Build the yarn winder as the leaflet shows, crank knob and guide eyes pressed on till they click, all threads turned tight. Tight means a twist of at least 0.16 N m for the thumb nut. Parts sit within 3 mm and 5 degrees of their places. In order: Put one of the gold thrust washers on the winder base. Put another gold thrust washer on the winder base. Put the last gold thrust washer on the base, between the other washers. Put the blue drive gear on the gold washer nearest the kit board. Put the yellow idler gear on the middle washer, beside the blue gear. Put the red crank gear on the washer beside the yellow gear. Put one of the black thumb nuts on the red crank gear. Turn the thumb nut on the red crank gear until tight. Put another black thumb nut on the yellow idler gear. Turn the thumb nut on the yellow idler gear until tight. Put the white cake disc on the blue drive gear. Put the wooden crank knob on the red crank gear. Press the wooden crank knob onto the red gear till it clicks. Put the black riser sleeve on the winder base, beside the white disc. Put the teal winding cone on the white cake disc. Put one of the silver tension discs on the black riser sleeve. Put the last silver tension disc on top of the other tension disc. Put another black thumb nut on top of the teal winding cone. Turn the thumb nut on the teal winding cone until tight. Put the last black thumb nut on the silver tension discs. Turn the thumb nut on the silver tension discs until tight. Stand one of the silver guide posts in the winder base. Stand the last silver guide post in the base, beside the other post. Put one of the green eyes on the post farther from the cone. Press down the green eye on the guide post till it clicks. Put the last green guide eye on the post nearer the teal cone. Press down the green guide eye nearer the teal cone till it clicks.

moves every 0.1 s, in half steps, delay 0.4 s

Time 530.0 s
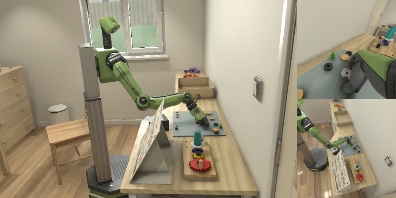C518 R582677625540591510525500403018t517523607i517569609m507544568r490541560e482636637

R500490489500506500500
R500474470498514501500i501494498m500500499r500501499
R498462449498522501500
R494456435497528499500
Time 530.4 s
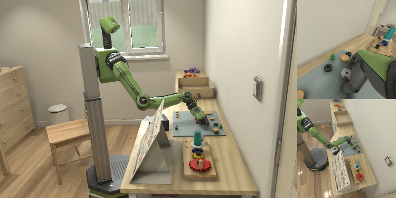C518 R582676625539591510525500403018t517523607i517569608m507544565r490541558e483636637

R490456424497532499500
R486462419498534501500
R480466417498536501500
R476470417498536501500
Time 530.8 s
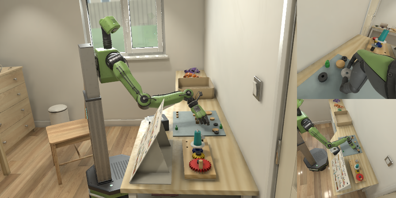C518 R582671618540592505514499401018t517523607i517569608m507545564r490542556e484633635

R474474418498536501500
R470476419498534501500
R467478421498536501500
R463480422499536498500
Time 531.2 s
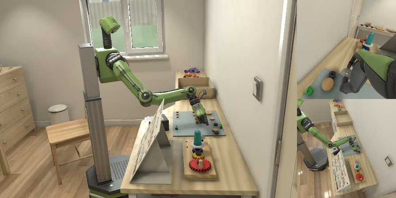C518 R579663601540591494490498401018t517523607i517569608m507544564r490542556e488627631

R461482423499536498500
R457484425499534498500
R457488429497530499500
R459498439497526499500
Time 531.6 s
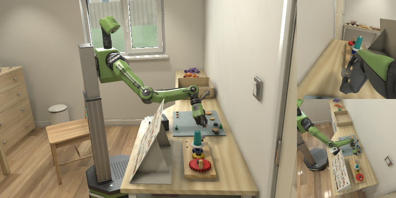C518 R573659584537592484465498406018t517523607i517569608m507544564r490542556e490621627

R465504452497520499500
R472512464498514501500
R480512478498508501500
hold
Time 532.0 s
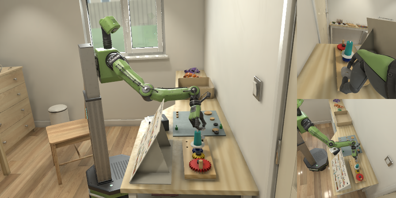C518 R565656569534591475445497417018t517523607i517569608m507544564r490542556e492615624

hold
hold
R500500500
R500500500
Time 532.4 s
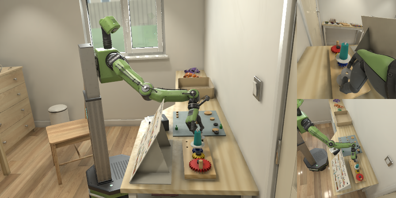C518 R560659562531591471438497422018t517523607i517569608m507544564r490542556e491613623

R503500501500498500500
R507500501498494501500
R509500501497490499500
R511500500497488499500
R512500502497488499500
R512502502497488499500
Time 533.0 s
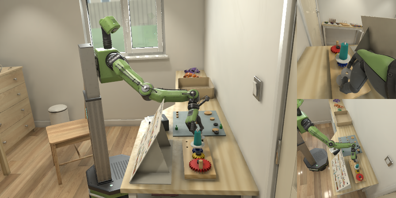C518 R560659562531591471438497422018t517523607i517569608m507544564r490542556e491613622

R509504501497490499500
R506506500
R504506500500496500500
R503506501
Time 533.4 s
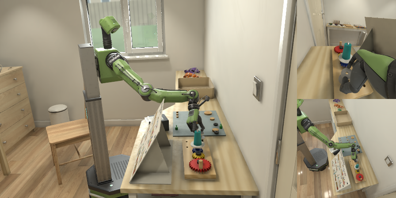C518 R562659562534590472444495417018t517523607i517569608m507544564r490542556e490614622

R500506500500498500500
hold
R500504500
R500504500500498500500
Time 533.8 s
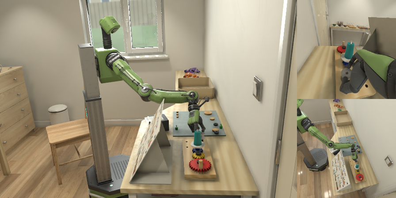C518 R564660562535590473448495415018t517523607i517569608m507544564r490542556e490615622

R500506500
R500508500
R498510501500498500500
R500510500i501493497
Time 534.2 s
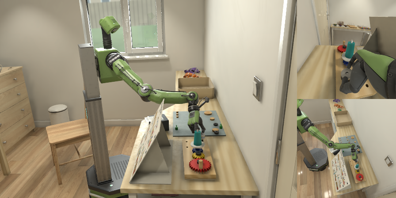C518 R564661562536590473449495414018t517523607i517569608m507544564r490542556e490615622

R500506500i501494497
R500504500
R500506500500498500500i501494498
R500506500
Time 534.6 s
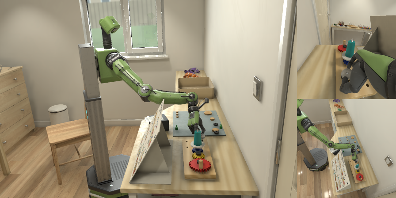C518 R564663562536590474450494414018t517523607i517568608m507544564r490542556e489616622

R498506501
hold
hold
R500500500
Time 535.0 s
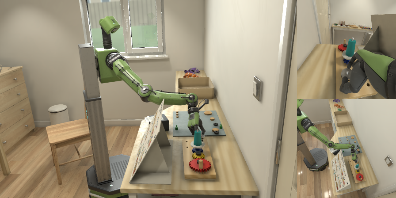C518 R564664562536590474451495413018t517523607i517568608m507544564r490542556e489616623

hold
Rt499502499i500497499
Rt500499500i500499500
Rt500498500i500502500
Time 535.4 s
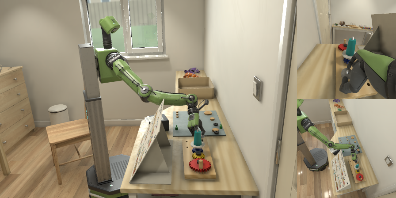C518 R564664562536590474451494413018t518523607i517568608m507544564r490542556e489616623

Rt500497500i500503500
Rt499495500i499507500m500500502r500499501
Rt499495500i499507500m500499505r500499505
Ri499505499m500500506r500498506
Rm500500506r500499506
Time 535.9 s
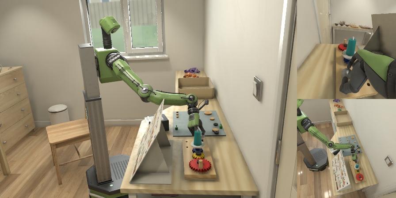C518 R564665562536590474451495413020t517522607i517569608m507544564r490542556e489616623

Rm500500505r500499505
Rm500499504
R501490502500502500500r500500502
R501472502500504500500
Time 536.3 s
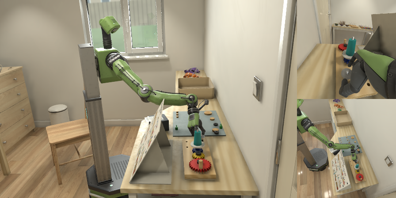C518 R564665562536590474451495413028t517517607i516576608m507544568r490541561e489616623

R505460513501502502500
R517460534503494507500
R523464555505486511500
R529468570504476516500
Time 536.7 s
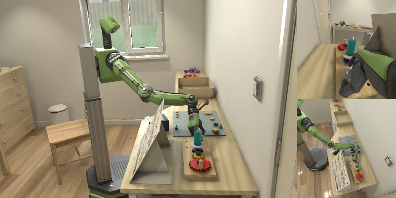C518 R564663562536590474450495413029t516516607i516577607m507543574r490540566e489616622

R527472575505472517500
R526476578505468517500
R523478575503468516500
R521478576503468516500
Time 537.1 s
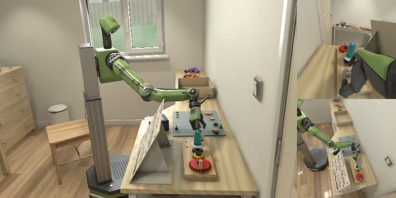C518 R567656570532592477455494411029t516516607i516577607m507543574r490540566e491615624

R517480575504468516500
R517478575504468516500
R515480576504468514500
R513480577504466514500
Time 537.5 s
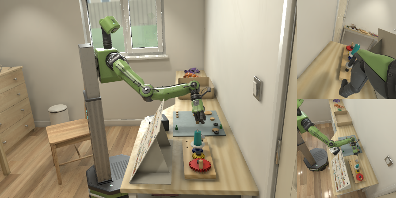C518 R571651584526595485475492404029t516516607i516577607m507543574r490540566e492617626

R510480576502466514500
R508480577504466514500
R508480577503468512500
R507480578503466512500
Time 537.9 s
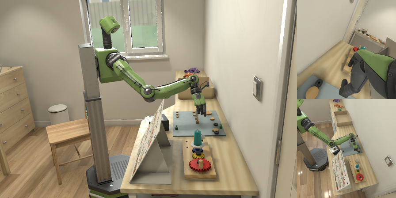C518 R574647600518598492498492400029t516516607i516577607m507543574r490540566e493619629

R503480575503468512500
R502480571503470512500
R501482560502474510500
R501488549501478508500
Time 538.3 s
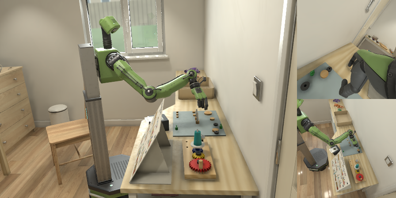C518 R576643615510599497522495403029t516516607i516577607m507543574r490540566e495621634

R501492534502484504500
R501496517
hold
hold
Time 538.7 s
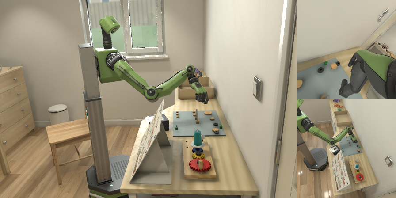C518 R575639631501600499544499410029t516516607i516577607m507543574r490540566e498624640

hold
B500500506
B500500516
B500500529
R501500504 B499500540
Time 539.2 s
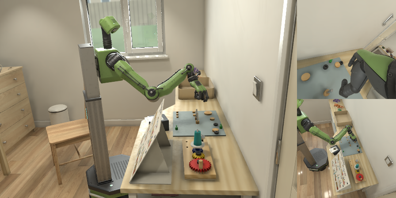C518 R575638634500600500549500413029t516516607i516577607m507543574r490540566e498624641

B499500551
R499498503 B499500560
R499498502 B499500568
B499500574
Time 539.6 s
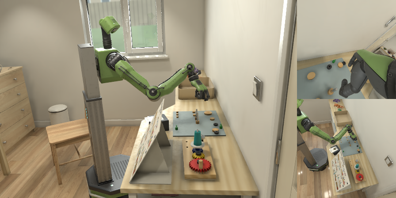C518 R578638640500600500552500415029t516516607i516577607m507543574r490540566e501624645

B499500579
B499500583
B499500584
B499500583
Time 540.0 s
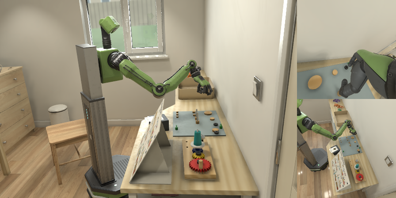C518 R588638669500600500565500424029t516516607i516577607m507543574r490540566e511624661

B499500581
B499500577
B499500571
B499500564
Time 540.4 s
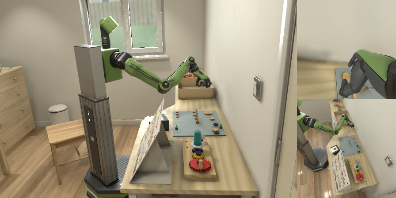C518 R592638717500600500583500444029t516516607i516577607m507543574r490540566e521624692

B499500555
B499500546
R500500500 B499500535
R501500498 B500500523
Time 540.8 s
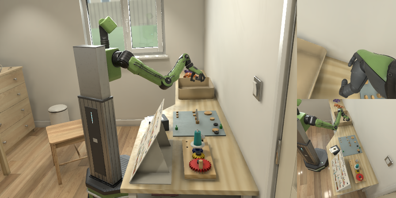C518 R588638751500600500592500460029t516516607i516577607m507543574r490540566e522624710

B500500511
R501500498 B494500502
B482500498
B467500497
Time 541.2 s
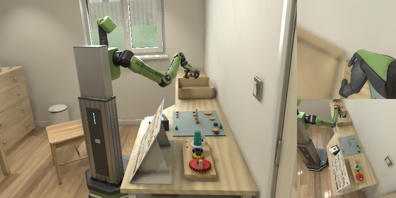C518 R580638775500600500596500473029t516516607i516577607m507543574r490540566e521624725

B454500496
B443500496
B437500496
B436500496
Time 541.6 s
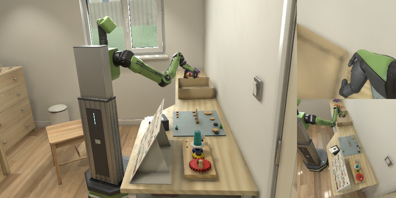C518 R579639776500600500597500475029t516516607i516577607m507543574r490540566e520624725

B440500496
B446500496
B456500497
B470500497
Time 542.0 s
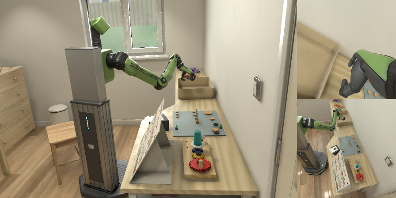C518 R570638754500600500597500474029t516516607i516577607m507543574r490540566e511624704

B486500498
B497500494
B503500484
B505500469
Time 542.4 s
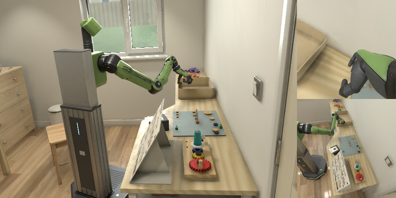C518 R560638730500600501596500473029t516516607i516577607m507543574r490540566e500624680

R500498494 B506500455
B507500442
B508500433
R502500501500500500500 B509500426
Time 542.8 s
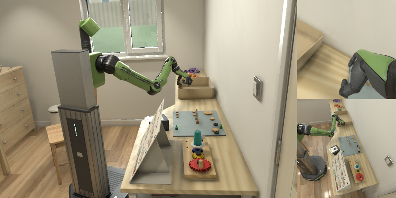C518 R561639726500600500596500471029t516516607i516577607m507543574r490540566e500624677

R500500498 B510499422
B510499420
B510499421
B509500427
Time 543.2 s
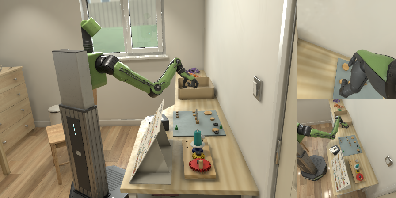C518 R569638701500600500590500457029t516516607i516577607m507543574r490540566e502624662

B509500434
B508500443
B506500455
R500500502 B504500469
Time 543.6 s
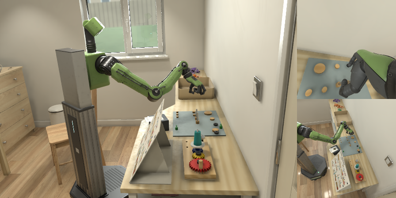C518 R575638662500600500578500438029t516516607i516577607m507543574r490540566e501624640

R498498502 B502500484
R499498504
hold
hold
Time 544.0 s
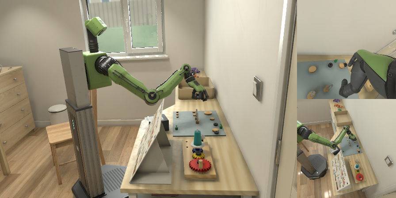C518 R573639632500600500566500425029t516516607i516577607m507543574r490540566e496624622

hold
hold
Rt500500501i500501503
Rt501495509i499508511
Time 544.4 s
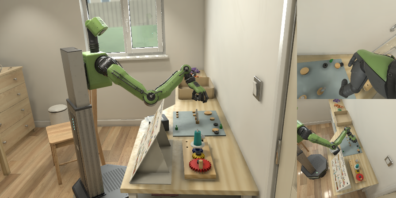C518 R572638629500600500565500424029t516516607i516577607m507543574r490540566e495624621

Rt501486515i498518516
Rt501477514i500524512
Rt499477507i501518505
Rt500485501i501509499
Rt498494499
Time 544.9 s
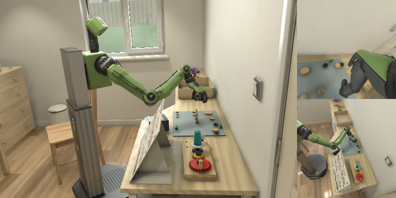C518 R572638630500600500565500424031t517515610i516580612m507543574r490540566e496624621

hold
Ri500503499
hold
hold
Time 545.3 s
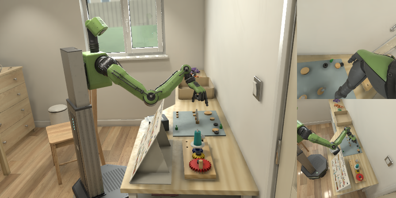C518 R572638630500600500565500424070t517489623i515603625m507543574r490540566e496624621

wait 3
R510508500500498500500t500506502i500498501
R520514498500494500500t500516501i500489501
R526520499500492502500t500516501i500488501
R528524498500492502500i500488500
R530528498500492500500t499510500i500489500
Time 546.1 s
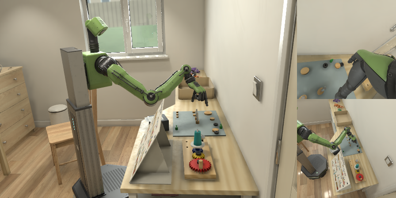C518 R572638630500600500565500424071t516488623i515604624m507543574r490540566e496624621

R532528496500490500500t499514500i500489500
R536530495500488500500t500513500i500489500
R538532496500488500500t500501500i500499500
R538536496500488500500t500505499i500493499m500500499r500500499
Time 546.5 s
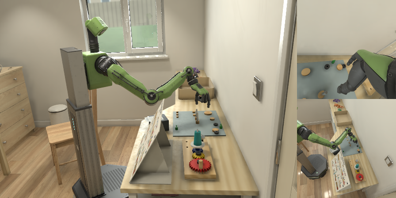C518 R577642629499600500568501427048t516504624i515591626m507543574r490540566e497623623

R538536496500488498500t500502500i500496500m500501501r500500501
R536538497500488498500
R532536498500488498500t500503500i500496500m499500500r500500501
R528534498500488498500t501511498i501488498m500500497r500500497
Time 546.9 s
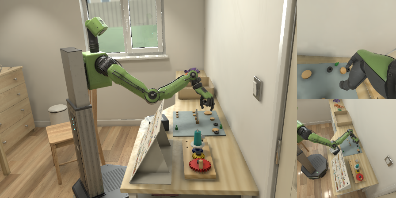C518 R584649628499600500574501432029t515517625i515579626m507543574r490540566e498622626

R524532499500490498500t500501500i499500500m500499500r500500499
R520530498500490498500t500497500i500504500m500500501
R516530499500490498500i499506501r500500502
R513528502500492498500r500500501
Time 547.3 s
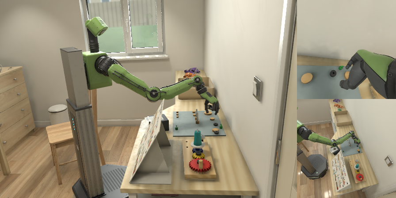C518 R592657627499600501580501440023t515520624i515573625m506544574r490540566e501620629

R509526502500494500500
R504522501500496500500
R502516502500496498500
R500510502
